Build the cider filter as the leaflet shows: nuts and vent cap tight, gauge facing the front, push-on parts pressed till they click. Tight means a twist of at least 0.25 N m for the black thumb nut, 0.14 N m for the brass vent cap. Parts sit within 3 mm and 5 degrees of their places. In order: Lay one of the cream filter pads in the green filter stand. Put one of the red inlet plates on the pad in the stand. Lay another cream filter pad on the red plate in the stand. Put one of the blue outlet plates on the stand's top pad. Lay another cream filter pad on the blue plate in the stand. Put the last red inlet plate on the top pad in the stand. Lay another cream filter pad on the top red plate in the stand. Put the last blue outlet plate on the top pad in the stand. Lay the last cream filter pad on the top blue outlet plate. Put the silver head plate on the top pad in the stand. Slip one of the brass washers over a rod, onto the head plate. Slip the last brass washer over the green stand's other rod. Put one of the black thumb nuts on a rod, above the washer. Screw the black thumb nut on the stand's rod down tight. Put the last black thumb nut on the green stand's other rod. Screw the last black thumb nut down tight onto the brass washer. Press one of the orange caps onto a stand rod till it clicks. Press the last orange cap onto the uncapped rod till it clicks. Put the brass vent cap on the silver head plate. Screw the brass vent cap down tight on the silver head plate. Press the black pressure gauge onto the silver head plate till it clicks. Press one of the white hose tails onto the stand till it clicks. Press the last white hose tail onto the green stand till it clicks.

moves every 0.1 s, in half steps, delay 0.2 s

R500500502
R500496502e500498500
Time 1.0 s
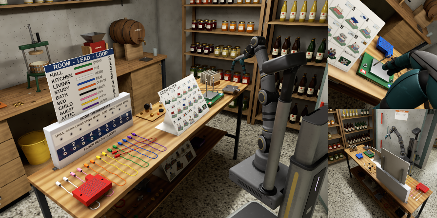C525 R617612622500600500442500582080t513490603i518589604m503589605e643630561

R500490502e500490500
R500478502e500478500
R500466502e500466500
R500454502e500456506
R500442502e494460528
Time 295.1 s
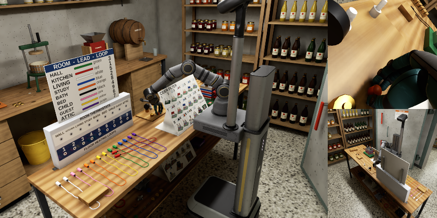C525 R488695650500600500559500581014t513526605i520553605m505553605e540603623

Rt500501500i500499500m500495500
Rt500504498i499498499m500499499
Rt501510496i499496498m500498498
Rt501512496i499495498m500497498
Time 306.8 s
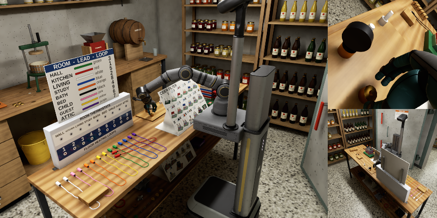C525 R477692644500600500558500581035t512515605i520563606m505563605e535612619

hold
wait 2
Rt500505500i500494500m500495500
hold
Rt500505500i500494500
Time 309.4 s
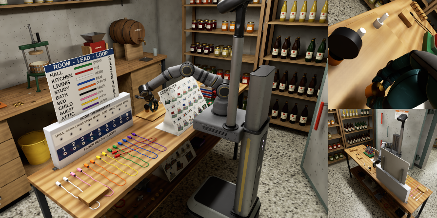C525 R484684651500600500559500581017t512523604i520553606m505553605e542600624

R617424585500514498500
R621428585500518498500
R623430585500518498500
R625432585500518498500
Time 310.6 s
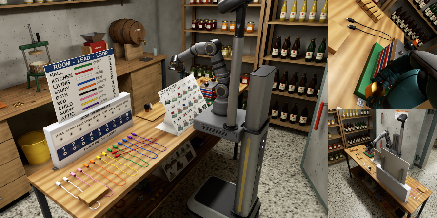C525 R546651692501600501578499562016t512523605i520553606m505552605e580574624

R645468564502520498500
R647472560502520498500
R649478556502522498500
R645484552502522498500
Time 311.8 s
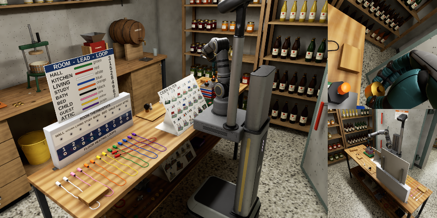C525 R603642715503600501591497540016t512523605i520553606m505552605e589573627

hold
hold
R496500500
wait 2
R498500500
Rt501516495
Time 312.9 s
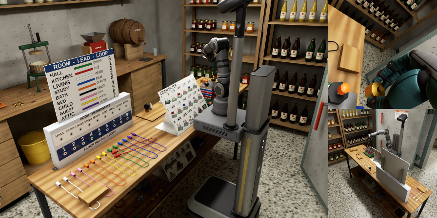C525 R603642715503600501591497540016t511523604i520553605m505552605e589573627

B501528500
B501533500
B501525500
hold
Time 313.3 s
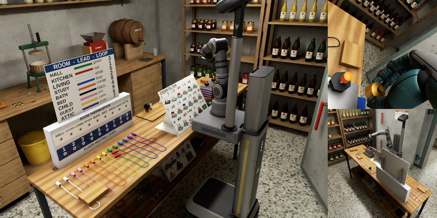C525 R597642708503600501591497540016t511523604i520553605m505552605e583573620

hold
hold
hold
hold
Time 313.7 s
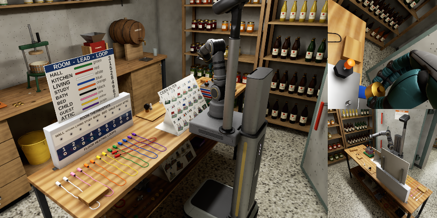C525 R596642706503600501591497540016t511523604i520553605m505552605e582573618

Rt504516495
hold
hold
R500510500
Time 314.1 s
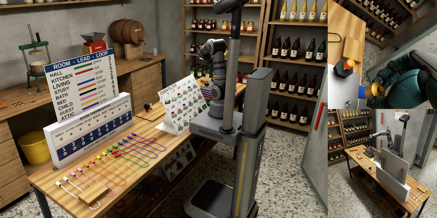C525 R596642706503600501591497540016t512523604i520553605m505552605e582573618

R500524500502500500500
R500546500
R500562500504500500500
R500570500504500502500
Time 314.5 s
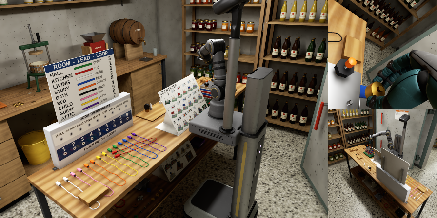C525 R596646706503600502591497540016t512523604i520553605m505552605e581573619

R500566500504500502500
R500548500
R500530500502500500500
R500514500
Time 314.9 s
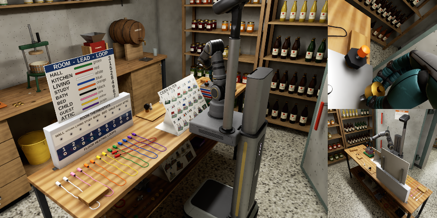C525 R596657706502600504592497540016t512523604i520553605m505552605e579575622

hold
hold
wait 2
R500502500t502516495i499489496m500495498
R500506500
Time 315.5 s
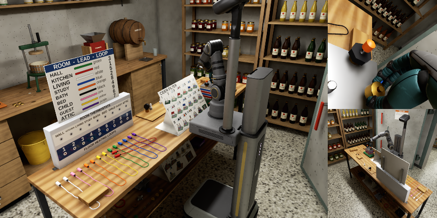C525 R596659706502600504592496540016t512523604i520553605m505552605e579575622

R500510500
R498512500
R498512500
R498512500
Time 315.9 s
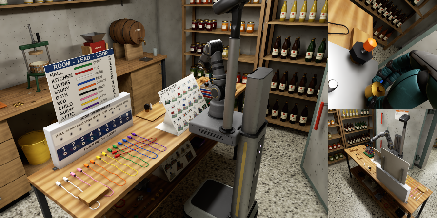C525 R596660706502600504591496540016t511523604i521552605m505552605e579575623

R500510502
hold
R500500502
hold
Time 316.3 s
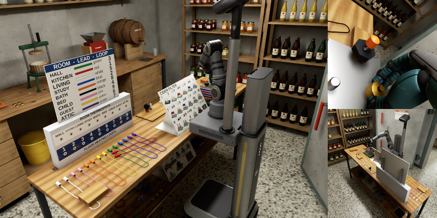C525 R596661706502600504592496540016t511523604i521552605m505552605e578575624

hold
R498500500
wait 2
Rt503513497i498490497m500496499
Rt501505499i499496499m500498499
Rt500499500i500501500m500501500
Rt500499500
Rt500498500i500501500m500502500
Rt500498500i500502500m500502500
Rt500495500i500505500m500505500
R500500502t501491500i499512499m500511500
Rt501491500i499512500m500511500
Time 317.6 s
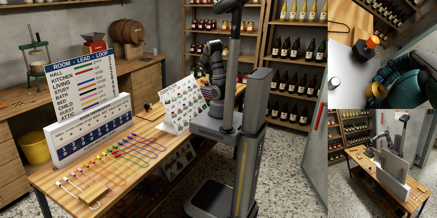C525 R596661706502600504592496540023t511520604i521556606m505556605e578575623

Ri499508500
Ri500503500m500504500
hold
R500500502
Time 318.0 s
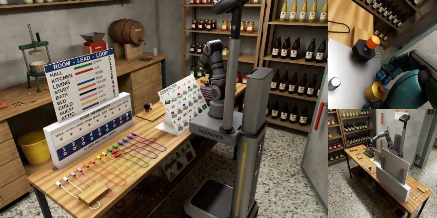C525 R596661706502600504591496540043t512512604i520567605m506567605e578575624

R510500518
R522500538
R536500542
R544500532
R546500506
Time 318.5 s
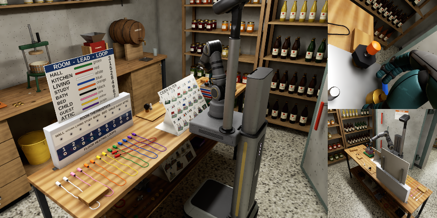C525 R598661709502600504592496540044t512511604i520567605m506567605e578576625

R544500484
R528500464t497506500
R509502452t492506500
R482502456t490501500
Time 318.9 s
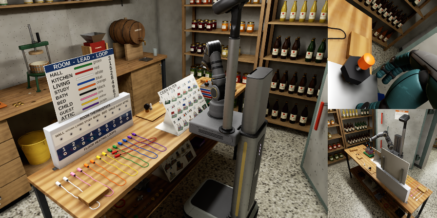C525 R605661711502600504592496540043t522512604i520567605m506567605e579577627

R460502472t488494500
R450504501t491489500
R458502526t496488500
R480502540t500490500
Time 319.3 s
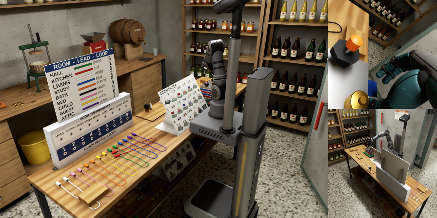C525 R602661705502600504592496540038t508517604i520567605m506567605e580575623

R504500544t505493501
R526500532502500500500t507498501
R542500514t509503501
R542500490t506508501
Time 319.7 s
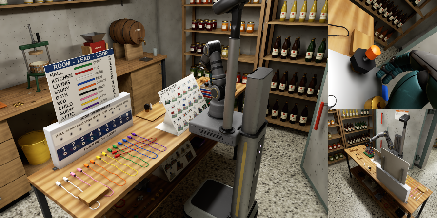C525 R600661711502600504591496540053t508502604i520567605m506567605e577577628

R534500468t502511501
R512500456t495513500
R490502454t490512500
R472502466t483506500
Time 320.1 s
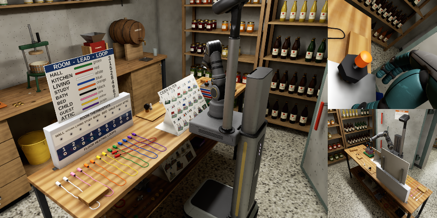C525 R605661710502600506592496540045t528510604i520567605m506567605e579576626

R456502486t483496501
R458504512t483486502
R468506536t488479502
R490506544t495474503
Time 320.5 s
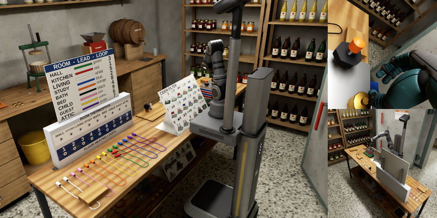C525 R602661706502600505592496539024t509531601i520567605m506567605e579575624

R510506540t503471503
R522506520t512471504
R526506498t517475503
R516506476t522480503
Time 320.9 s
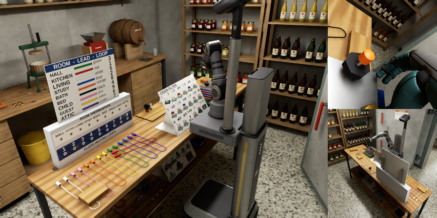C525 R604661712502600504591496541040t492515601i520567605m506567605e578577628

R500506464t524485501
R478506464t522490500
R460504476t519493500
R452502499t515498500
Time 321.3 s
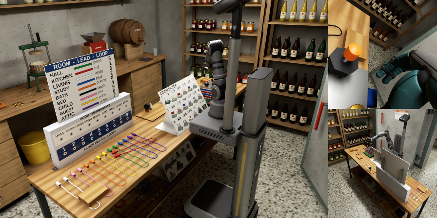C525 R606661707502600505591497541054t510501604i520567605m506567605e580575624

R458502520t510503500
R478502536t495511501
R500500542t490511501
R522500534t490509500
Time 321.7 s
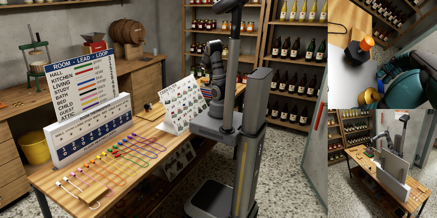C525 R599662708502600505591496540053t523501604i520567605m506567605e578576625

R538500518t494505500
R540500494t497503500
R534500472
R516500458t494504500
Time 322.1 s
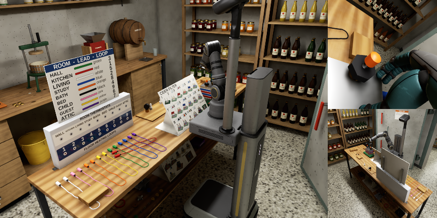C525 R602662713502600505591496540047t516508605i520567605m506567605e577578628

R495500452t490502499
R470502464t488497500
R452502483t489491500
R454502514t494488500
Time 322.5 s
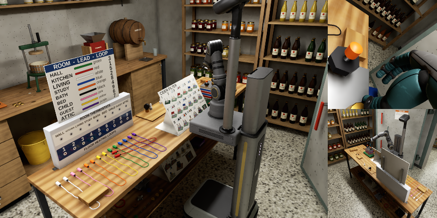C525 R605661706502600505592496539034t513521603i520567605m506567605e580575624

R468502536t498490500
R494500544t503492500
R516500540t505497501
R528490528t508501501
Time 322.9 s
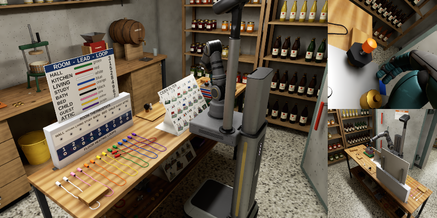C525 R599662709502600505591496540049t504506603i520567605m506567605e577577626

R526478514t507505501
R510476502t505509501
R486484492t502510500
R472494482t500508500
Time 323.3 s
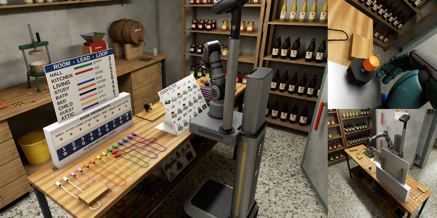C525 R602659713502600505592496540049t514505605i520567605m506567605e578577628

R472498472t499505500
R478502470t498501500
R482506472t498499500
R484514480t498498500
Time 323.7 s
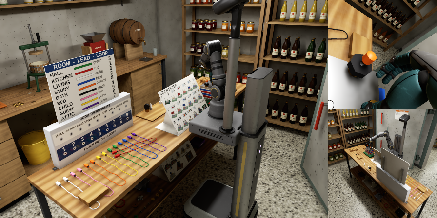C525 R598658709502600505592496540042t514513605i520567605m506567605e578576624

R488520488
R492518494
hold
hold
